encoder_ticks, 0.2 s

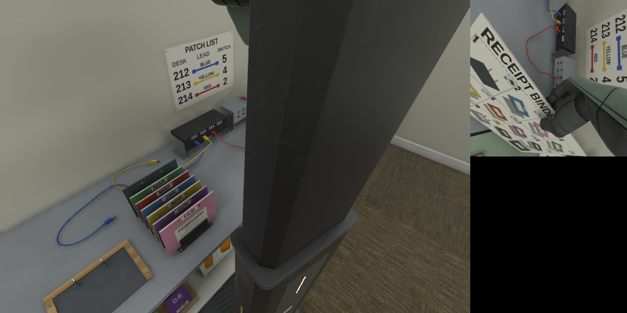R joints 59 46 50 22 -85 -130, 497 -596 1046, 15 -55 -82, 49 77 -42, 15, tips 20 40 149, 31 73 150, 8 73 149, -13 49 79. Torso joints 832. Base. Camera -260 237 1552, 63 -39 -67, -53 -85 0
2723,2576,2615,2297,1084,573,15,20,40,149,31,73,150,8,73,149,-13,49,79,832,0,0,2048

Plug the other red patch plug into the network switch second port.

2723,2576,2615,2297,1084,573,6,20,45,149,31,70,150,8,70,149,-13,48,80,832,0,0,2048
